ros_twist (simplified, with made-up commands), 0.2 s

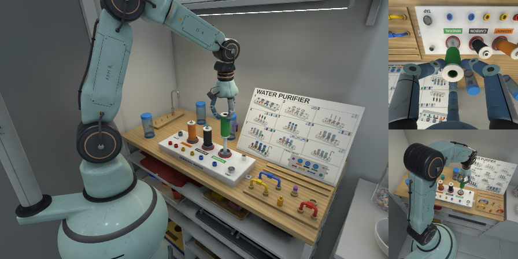R 158 -428 221, 1 -1 -100, 98 20 1, 33, tips 0 -25 146, 20 12 146, -21 12 146. Base. Camera -599 -226 591, 87 -9 -48, -13 -99 -5

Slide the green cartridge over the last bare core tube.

twist: {linear: {x: 0.000, y: 0.000, z: -0.103}, angular: {x: 0.00, y: 0.00, z: 0.00}}
gripper: {position: 0.018}
thumb: {thumb_x: 0.000, thumb_y: 0.000, thumb_z: 0.000}
index: {index_x: 0.000, index_y: 0.000, index_z: 0.000}
middle: {middle_x: 0.000, middle_y: 0.000, middle_z: 0.000}
cmd_vel: {linear: {x: 0.000, y: 0.000}, angular: {z: 0.00}}
